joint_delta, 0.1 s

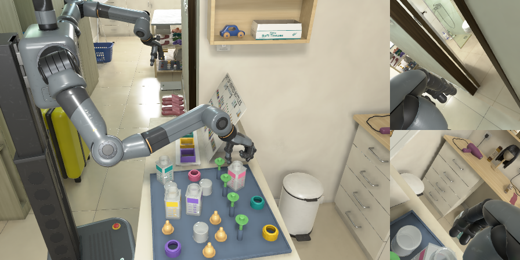R joints 15 38 -5 92 35 -66 8, 622 -397 979, 0 0 -100, 100 4 0, 54, tips 17 12 124, 27 82 125, 6 82 125, -13 40 67. L joints 57 102 -61 109 -116 71 -98, 518 424 1119, 0 0 -100, -64 -77 0, 96, tips 17 13 122, 29 -106 123, 6 -107 125, -18 -107 121. Torso joints 784. Camera 168 -1184 1627, 29 81 -51, 94 -34 0

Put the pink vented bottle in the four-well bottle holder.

R498493493483495517495492t500504500i500496500m500496500r500499499 L500499500500500501500500
